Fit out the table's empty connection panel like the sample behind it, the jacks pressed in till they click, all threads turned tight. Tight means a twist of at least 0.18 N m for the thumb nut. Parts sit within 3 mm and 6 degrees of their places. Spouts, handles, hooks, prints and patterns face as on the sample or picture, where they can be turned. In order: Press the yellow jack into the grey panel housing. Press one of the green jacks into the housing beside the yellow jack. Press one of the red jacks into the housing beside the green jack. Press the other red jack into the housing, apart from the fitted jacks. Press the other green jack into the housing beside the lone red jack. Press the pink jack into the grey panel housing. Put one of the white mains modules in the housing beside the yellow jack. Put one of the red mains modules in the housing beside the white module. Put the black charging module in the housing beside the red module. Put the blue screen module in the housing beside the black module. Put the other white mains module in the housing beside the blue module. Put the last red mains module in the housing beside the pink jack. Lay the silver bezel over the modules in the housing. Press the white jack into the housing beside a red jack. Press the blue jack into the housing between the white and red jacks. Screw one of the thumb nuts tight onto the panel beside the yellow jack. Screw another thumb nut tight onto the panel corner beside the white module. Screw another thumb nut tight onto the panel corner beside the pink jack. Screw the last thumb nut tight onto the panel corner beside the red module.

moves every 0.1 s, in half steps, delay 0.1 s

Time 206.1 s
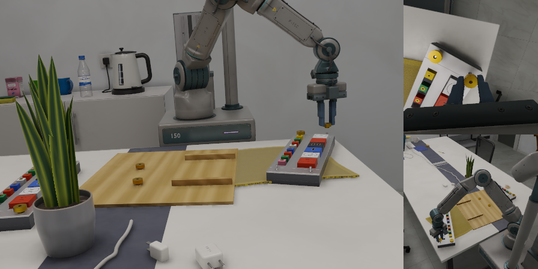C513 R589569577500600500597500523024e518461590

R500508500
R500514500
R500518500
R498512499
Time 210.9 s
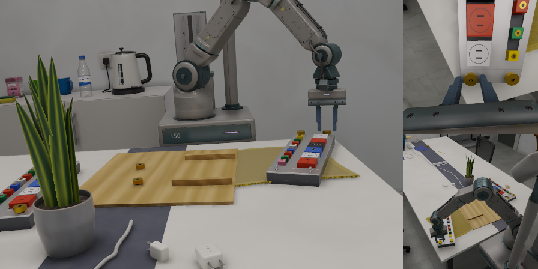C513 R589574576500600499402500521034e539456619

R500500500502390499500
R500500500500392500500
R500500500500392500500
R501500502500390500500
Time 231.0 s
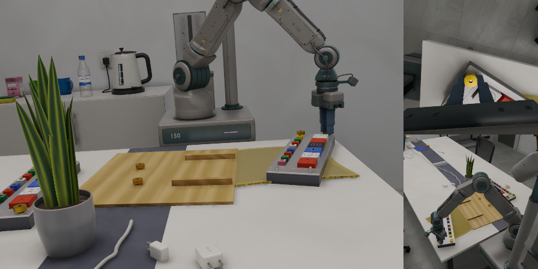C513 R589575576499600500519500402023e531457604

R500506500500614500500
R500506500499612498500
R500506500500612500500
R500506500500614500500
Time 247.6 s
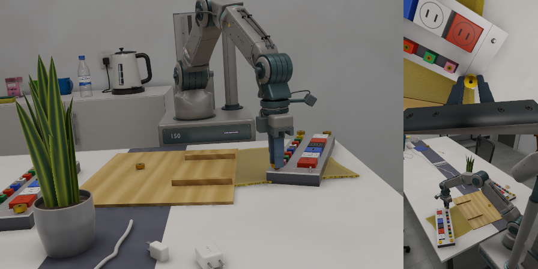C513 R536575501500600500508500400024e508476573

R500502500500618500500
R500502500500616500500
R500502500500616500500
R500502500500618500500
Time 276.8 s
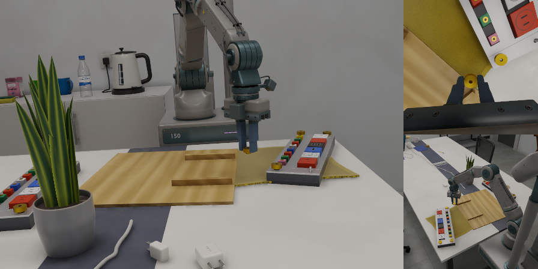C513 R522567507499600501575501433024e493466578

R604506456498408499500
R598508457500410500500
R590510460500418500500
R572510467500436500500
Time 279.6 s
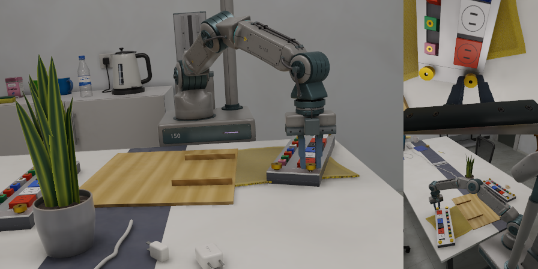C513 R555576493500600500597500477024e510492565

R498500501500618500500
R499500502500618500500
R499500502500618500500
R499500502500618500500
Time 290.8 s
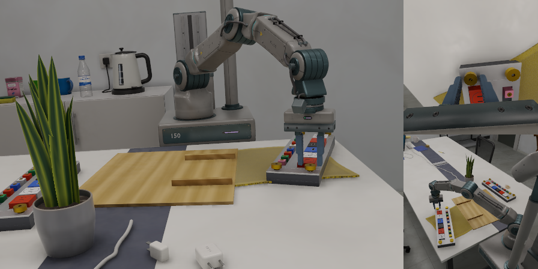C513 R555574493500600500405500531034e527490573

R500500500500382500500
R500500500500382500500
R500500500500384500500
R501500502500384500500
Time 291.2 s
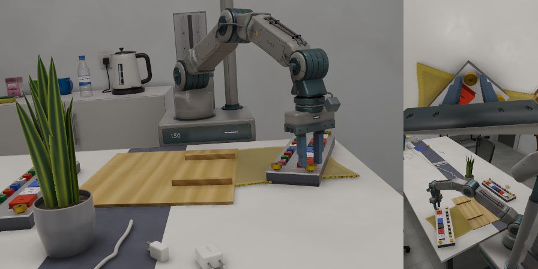C513 R555574493500600500413500451034e523489571

R500500500500382500500
R500500500500382500500
R498500501500382500500
R499500502500384500500
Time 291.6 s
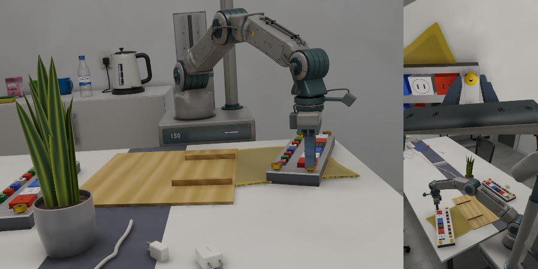C513 R555574493500600500477500403034e519489569

R501500502500384500500
R500500500498382501500
R500500500498382501500
R500500500500382500500
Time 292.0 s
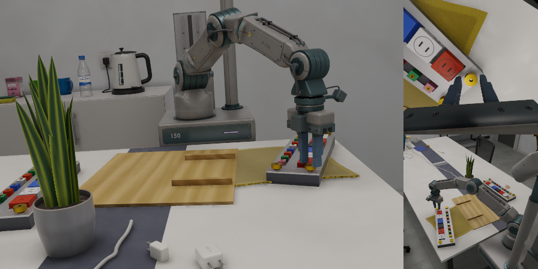C513 R555574493500600500556500417034e515490567

R500500500500382500500
R499502498500384500500
R498506501500384500500
R500514500500390500467
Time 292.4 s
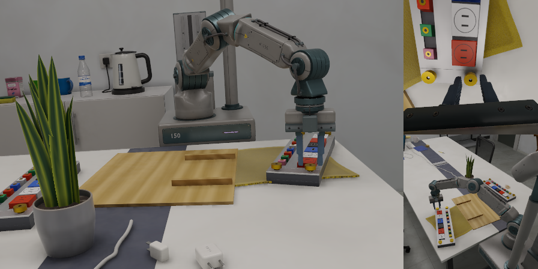C513 R555574493500600500599500485034e511491565

R501512502500428500500
R500504500500470500500
hold
hold
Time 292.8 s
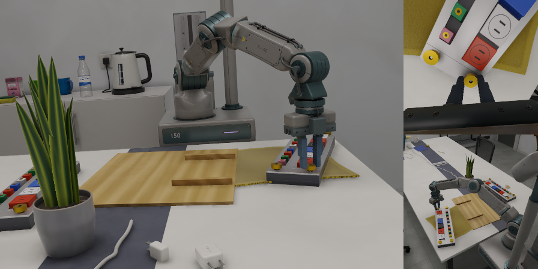C513 R555575493499600500596501528025e508493564

hold
R500504500500548500500
R500504500500594500500
R500504500500618500500
R500504500500620500500
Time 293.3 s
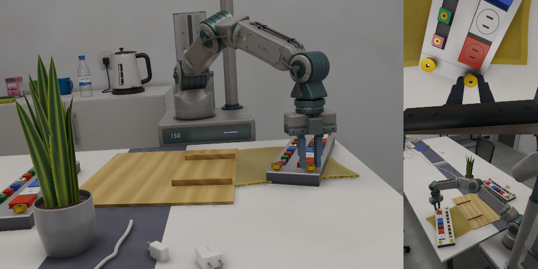C513 R555575493499600500600501499025e510492564

R500504500500620500500
R500504500500620500500e527494513
R500504500500620500500
R500504500500622500500
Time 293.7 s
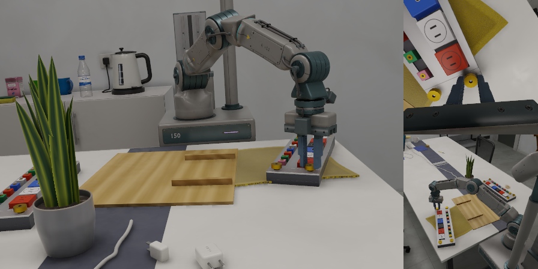C513 R555575493499600500567500426025e514491566

R500504500500622500500
R500504500500620500500
R500504500500620500500
R501504502500620500500
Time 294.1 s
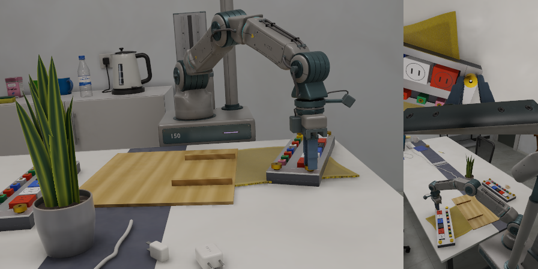C513 R555575493500600500491500400025e518490568

R499504502500622500500
R499504502500622500500
R499504502500622500500
R499504502500620500500
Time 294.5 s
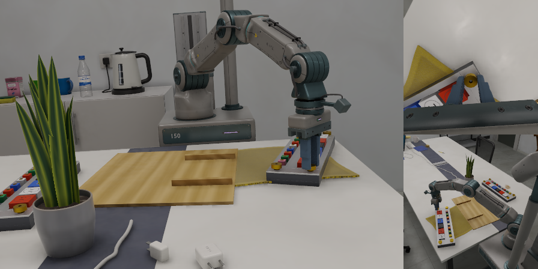C513 R555575493500600500420500439025e522490570

R499504502500620500500
R499504502500620500500
R499504502500622500500
R499504502500622500500
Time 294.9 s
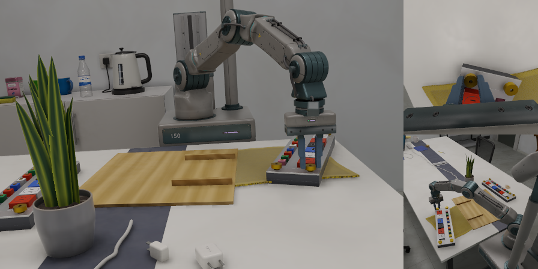C513 R555575493500600500401500517025e526490572

R499504502500620500500
R501504502500620500500
R501504502500622500500
R501504502500622500500
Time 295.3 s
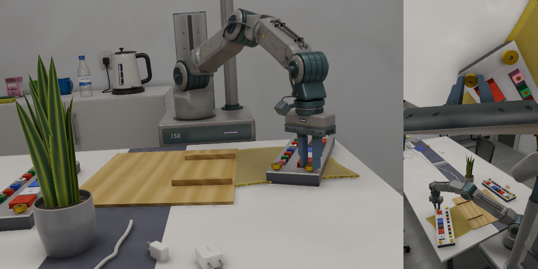C513 R554575493500600500446500584025e530491574

R501504502500620500500
R501504502500620500500
R501504502500620500500e526514509
R501504502500620500500
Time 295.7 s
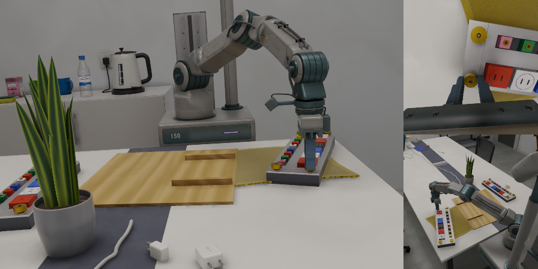C513 R554575493500600500525500597025e533493575

R501504502500620500500
R501504502500614500510
R500504500500576500509
hold
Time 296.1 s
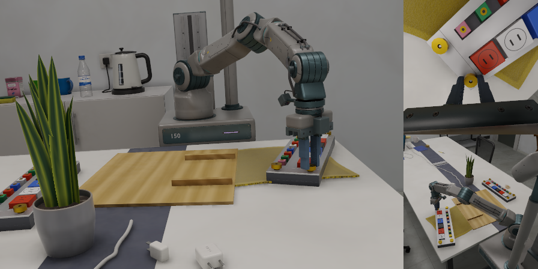C513 R554575493499600500588501548031e537495577

hold
R500496500500494500500
R500490500500458500500
R500484500500418500500
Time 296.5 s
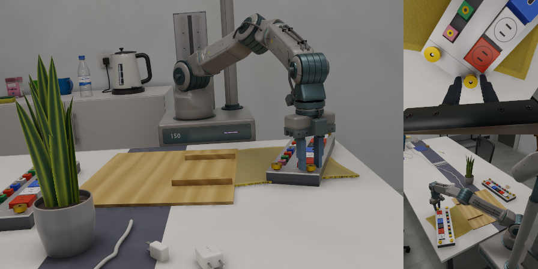C513 R555576493499600500593501537034e538496577

R500486500500394500500
R499492502500390500500
R498498501500390500500
R500500500500390500500
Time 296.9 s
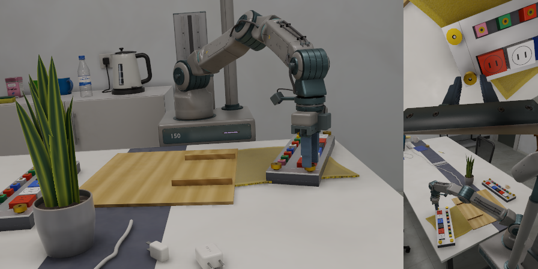C513 R555573493499600499551501586034e535493576

R500500500500390500500
R500498500500388500500
R500500500502388499500
R499500498502390499500e488500495
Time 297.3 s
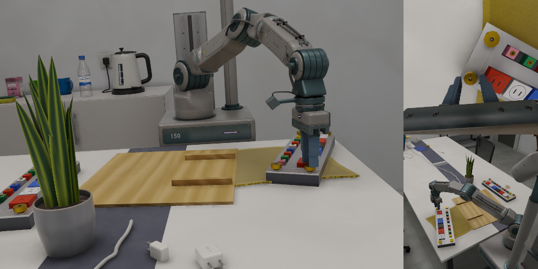C513 R555574493500600499476501597034e531491575

R500500500500390500500
R501500502500390500500
R498500501500390500500
R499500498500390500500
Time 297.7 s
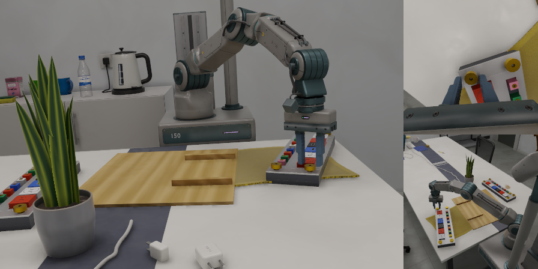C513 R555574493500600500415500552034e529490573

R500500500500388500500
R500500500500388500500
R498500501500390500500
R500500500500390500500
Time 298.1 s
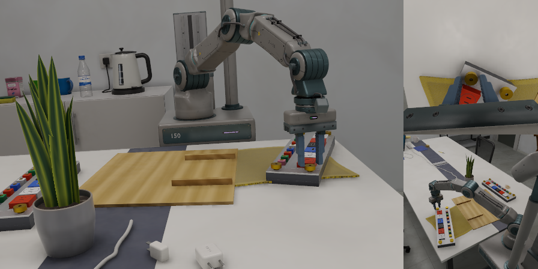C513 R555574493500600500403500477034e524489572

R500500500500390500500
R500500500500390500500
R501500502500390500500
R501500502500388500500
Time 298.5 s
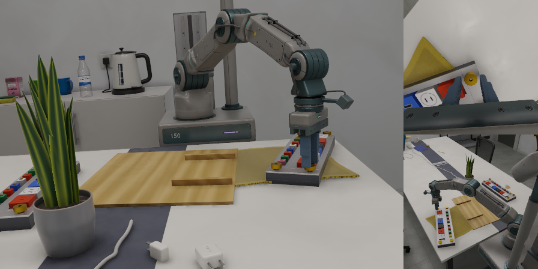C513 R555574493500600500446500416034e520489570

R500500500500388500500
R500500500500390500500
R500508500500390500500
R500514500500396500466
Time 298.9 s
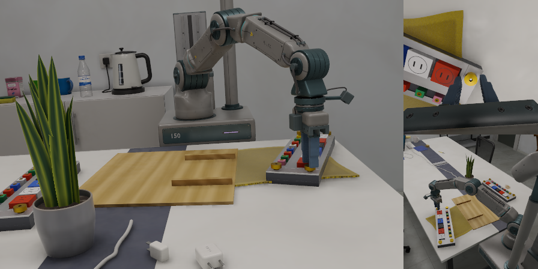C513 R555574493500600500522500402034e517489568

R500514500500432500500
hold
hold
hold
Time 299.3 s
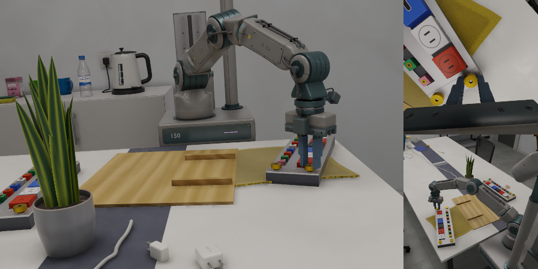C513 R555575493499600500566501424025e514491566

hold
R500506500500544500500
R500506500500586500500
R500506500500610500500
R500506500500612500500
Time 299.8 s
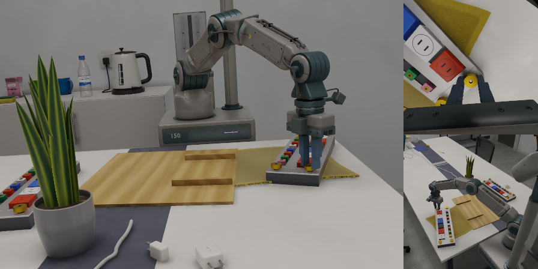C513 R555575493500600500543501410025e516491567

R500506500500612500500
R500506500500612500500
R498506501500614500500
R498506501500614500500
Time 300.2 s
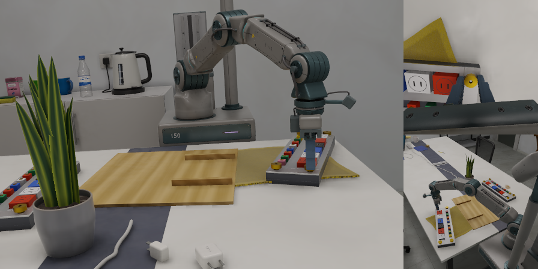C513 R555575493500600500468500405025e519490569

R499506502500612500500
R499506502500612500500
R499506502500614500500
R501506502501614502500
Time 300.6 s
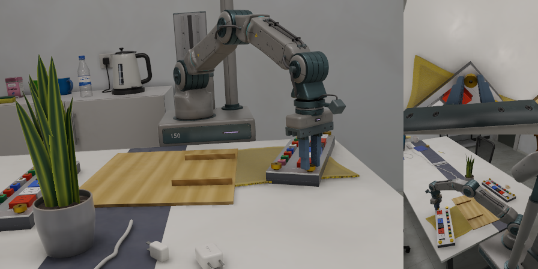C513 R555575493500600500411500454025e522490570

R501506502500612500500
R501506502500614500500
R501506502500616500500e529506513
R501506504502616499500
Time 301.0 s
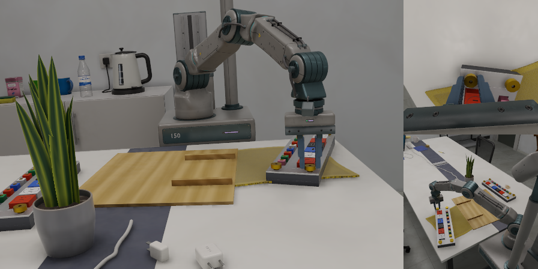C513 R554575493500600499404500528025e526490572

R501506504502618499500
R501506502500620500500
R500506500500620500500
R500506500500620500500
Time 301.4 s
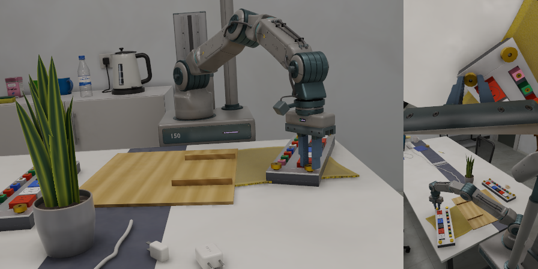C513 R555575493500600500449500586024e531491574

R500506500500622500500
R500506500500616500500
R499506502500580500500
R499506502500544500500
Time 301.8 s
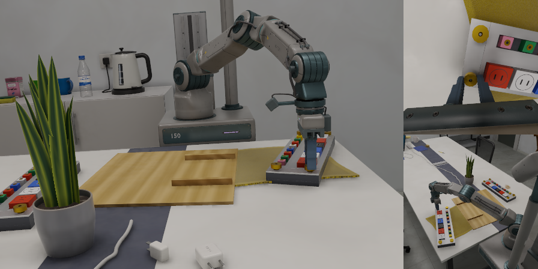C513 R555575493500600499520501598025e534493575

R497506503
hold
R497506503502520499500
R497506503502558499500
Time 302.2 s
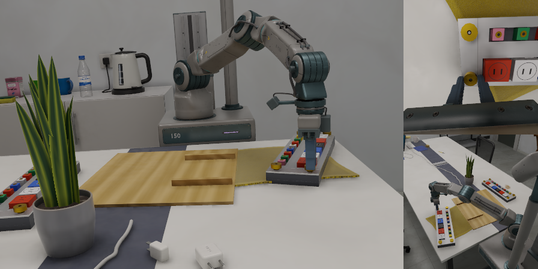C513 R555575493500600499533501594025e535493576

R497506503502600499500
R499506502502624499500
R501504502500620500500
R501504502500582500500
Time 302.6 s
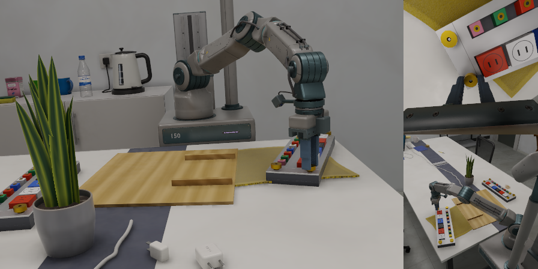C513 R554575493500600500575500566024e536494576

hold
hold
hold
R501504502500512500510
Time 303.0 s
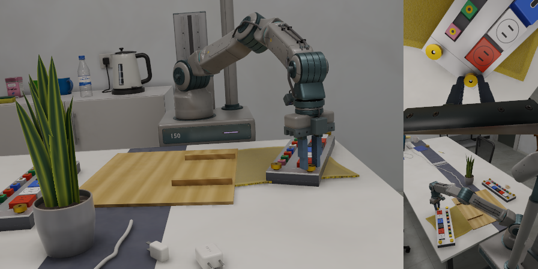C513 R554575493500600499592500540025e537495577

R501504502500512500509
hold
hold
hold
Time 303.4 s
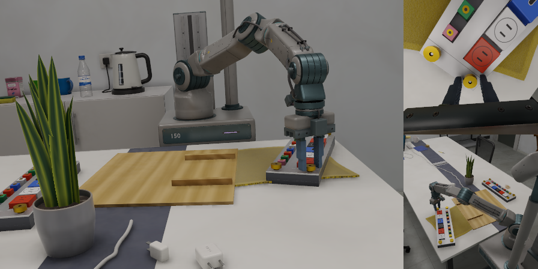C513 R555576493500600499593500537034e538495577

hold
R500474500
R498446501500500500536
R499418502500500500500
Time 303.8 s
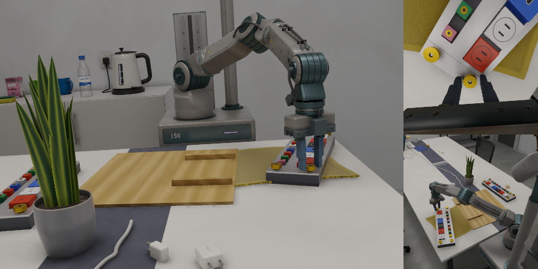C513 R555575493500600500594500535034e538495577

R497406505
R495396512e493456521
R488398522
R482418540
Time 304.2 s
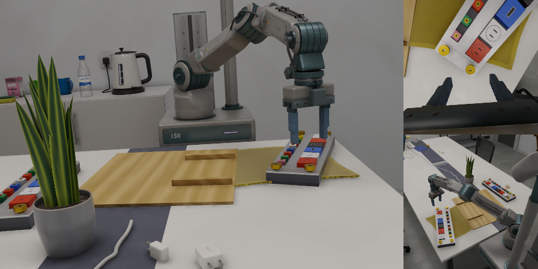C513 R554556494500600499594500535070e536487580

R476442555
R476470555
R482490545
R488502524
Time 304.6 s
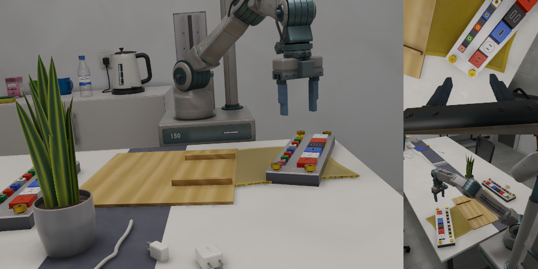C513 R550543504500600499594500535070e536473590

R495500510
hold
hold
hold
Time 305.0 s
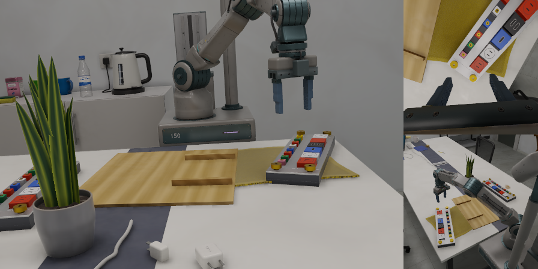C513 R548543507500600499594500535070e536470593

hold
hold
hold
hold
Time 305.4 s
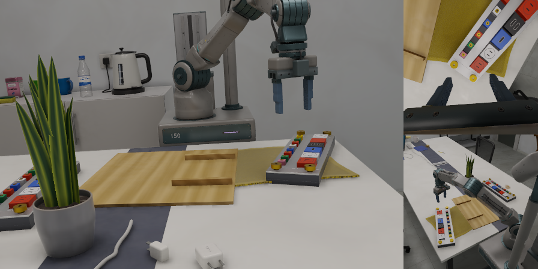C513 R548543507500600500594500535070e536470593

hold
hold
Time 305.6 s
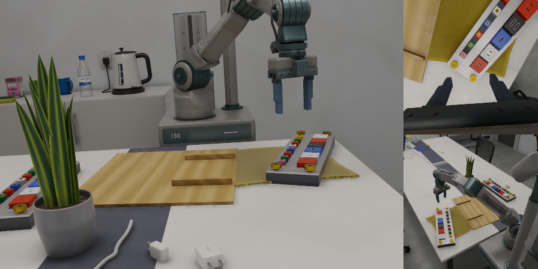C513 R548543507500600500594500535070e536470593

R500500500
done
